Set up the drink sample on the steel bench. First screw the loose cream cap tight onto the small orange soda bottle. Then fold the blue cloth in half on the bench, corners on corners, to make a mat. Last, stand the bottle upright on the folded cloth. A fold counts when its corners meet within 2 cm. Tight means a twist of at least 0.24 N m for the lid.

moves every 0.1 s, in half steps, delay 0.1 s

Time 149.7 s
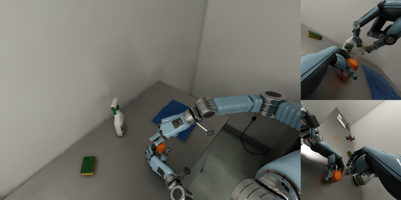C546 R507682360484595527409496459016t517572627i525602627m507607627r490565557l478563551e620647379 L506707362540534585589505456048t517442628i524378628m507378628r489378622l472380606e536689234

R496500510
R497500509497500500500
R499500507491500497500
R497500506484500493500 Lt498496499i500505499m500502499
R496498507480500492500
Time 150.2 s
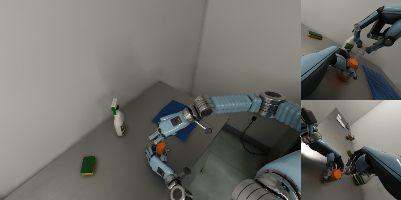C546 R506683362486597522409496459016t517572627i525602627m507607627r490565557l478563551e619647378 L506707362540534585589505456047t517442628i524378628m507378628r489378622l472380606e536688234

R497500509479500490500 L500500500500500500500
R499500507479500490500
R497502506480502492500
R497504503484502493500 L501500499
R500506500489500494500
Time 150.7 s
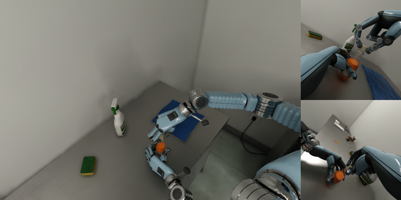C546 R505683362495600502408496461016t517572627i525602627m507607627r490565557l478563551e615647376 L506707362541534585589504456047t516442628i524378628m507377627r489378622l472380606e536688234

R503506500494500497500
R501506499
R501504499
hold
hold
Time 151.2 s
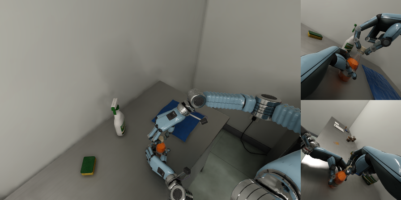C546 R506684362496600498408496461016t517572627i525602627m507607627r490565557l478563551e614648376 L507707362541534585589504456047t516442628i525378627m507377627r489378622l472380606e536688234

R500502500501514499500t500510496i499496499e509490508
R500502500501528496500i499495499
R501502501501532496500
R500502500500530497500m500491498
R500502500500530497500
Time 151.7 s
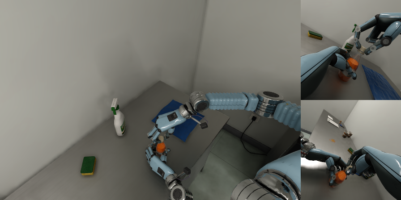C546 R506684362498600500402498479016t516572626i525602627m507607627r490565557l478563551e617645378 L507707362541534585589504455047t515442628i525378627m507377627r489378622l472380606e536688234

R500504500501536496500
R499504499501554496500
R499504499500572497500 Lt501497500
R497504500500580500500
R497502500500582500500
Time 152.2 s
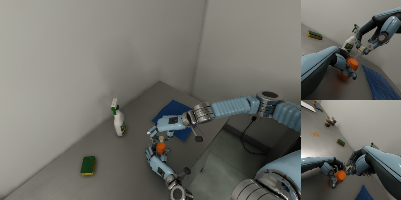C546 R505684362500600499405500530016t516572626i525602627m507607627r490565557l478563551e612648375 L507707362541534585589504455048t516442628i525378627m507377627r489378622l472380606e536688234

R499502499501584499500e423486453
R500504497501584499500e413444452
R499502499500582497500e407426440
R500502500500576497500t501508498i500497500m499494499e413430429
R501502499501548499500t500503499i500499500m500498500e446452450
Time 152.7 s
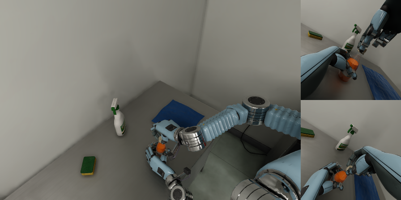C546 R504685362499600499454500589016t516572626i525602627m507607627r490565557l478563551e589635360 L507707362540534585589505456048t516442628i525378627m507378627r489378622l472380606e536688234

R501500499t500499500i500501500m500501500
R503500500500502497500t500497501i500503500m500503500
Rt500496501i500505500m500505500
Rt500487500i501516500m500513500r500499506l501498504
Rt501493500i500517500r500499505l502497506
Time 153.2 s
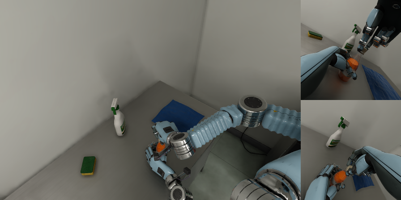C546 R504685362500600500467500594024t516568627i526606627m507611627r490565557l478563551e587633357 L506707362540534585589505456048t516442628i525378627m507378627r489378622l472380606e536689234

R501500501t500495500i500510500m500505500r500499510l501499505
Ri499501500m500499500r500500505l501500503
Rt500500499r500501505l501500502
Rr500500503l501500502
Rt500501499m500499500l501500502
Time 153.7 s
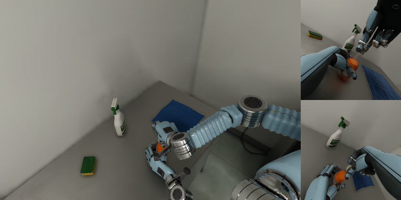C546 R505685362500600500467500594042t516560628i525618627m507618627r491563567l479561558e587633357 L506707362540534585589504456048t516442628i525378627m507378627r489378622l472380606e536688234

Rr499500503l501500502
Rl501500502
Rr500500502l501500502
Rl501500502e501488501
Rr500500501l501500502
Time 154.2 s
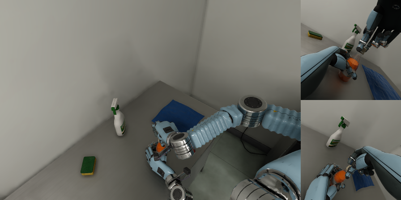C546 R505685362500600500467500594041t516560627i525618627m507618627r491563571l479561561e587632357 L506707362540534585589504456048t516442628i525378627m507378627r489378622l472380606e536688234

Re496484499
R501500499500494500500e506478508
R501498501500462500500e533462543 Le494498500
R504500501499428501500e568462577
R507500501497414500500
